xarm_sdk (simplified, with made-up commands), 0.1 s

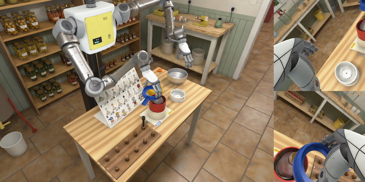R 565 42 238, 0 0 -100, 99 -14 0, 104, tips 8 -15 130, 25 114 134, 7 115 134, -11 112 131. L 545 410 281, 0 -1 -100, -91 42 0, 104, tips 7 22 127, 25 -124 127, 7 -125 128, -12 -125 124. Base. Camera 1123 -688 971, -54 56 -63, 72 69 -1
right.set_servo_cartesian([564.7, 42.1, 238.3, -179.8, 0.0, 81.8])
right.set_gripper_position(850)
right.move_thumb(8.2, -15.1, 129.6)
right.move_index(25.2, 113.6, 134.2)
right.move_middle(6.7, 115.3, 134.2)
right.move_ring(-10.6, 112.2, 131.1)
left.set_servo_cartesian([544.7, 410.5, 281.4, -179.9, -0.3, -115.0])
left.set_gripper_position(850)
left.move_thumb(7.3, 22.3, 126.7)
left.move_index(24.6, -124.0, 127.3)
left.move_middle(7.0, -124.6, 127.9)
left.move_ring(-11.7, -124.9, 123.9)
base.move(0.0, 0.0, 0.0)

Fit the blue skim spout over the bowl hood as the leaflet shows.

right.set_servo_cartesian([574.0, 84.2, 238.3, -180.3, -0.1, 74.8])
right.set_gripper_position(807)
right.move_thumb(4.3, -5.0, 130.6)
right.move_index(24.2, 102.7, 137.0)
right.move_middle(6.6, 107.8, 135.2)
right.move_ring(-10.1, 106.3, 132.1)
left.set_servo_cartesian([544.6, 410.8, 281.4, -179.8, -0.3, -115.0])
left.move_thumb(7.5, 22.3, 126.8)
left.move_middle(6.9, -124.7, 127.8)
